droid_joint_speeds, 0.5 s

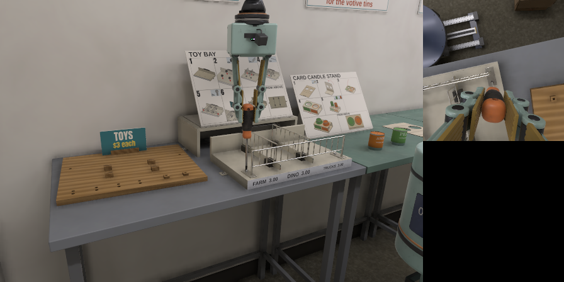R joints 34 21 120 0 40 -104, 534 -339 214, 0 0 -100, 94 -35 0, 31. Torso joints 127. Base. Camera 1001 391 411, -41 -86 -31, -90 43 0

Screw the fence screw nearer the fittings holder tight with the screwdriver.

[0.01, 0.00, 0.00, 0.00, 0.00, 1.47, 0.88, 0.000, 0.000, 0.000, 0.000]
